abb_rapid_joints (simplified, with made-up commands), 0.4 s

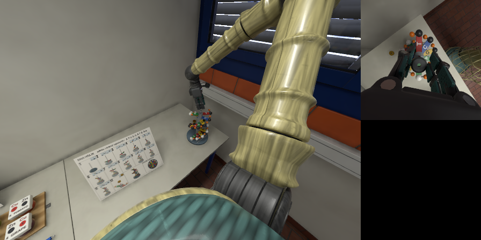R joints 161 42 -16 111 -59 -62 -25, 524 -621 344, -26 -20 -94, -59 81 0, 38. Torso joints 785. Base. Head -42 43. Camera 111 -57 839, 54 -49 -68, -67 -74 0
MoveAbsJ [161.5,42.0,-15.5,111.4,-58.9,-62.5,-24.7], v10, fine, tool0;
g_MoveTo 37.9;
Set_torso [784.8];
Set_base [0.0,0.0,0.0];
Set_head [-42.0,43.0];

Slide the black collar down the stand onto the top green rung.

MoveAbsJ [161.9,42.7,-17.6,112.0,-60.4,-61.3,-25.0], v60, fine, tool0;
g_MoveTo 0.0;
Set_torso [783.7];
Set_base [0.0,0.1,0.0];
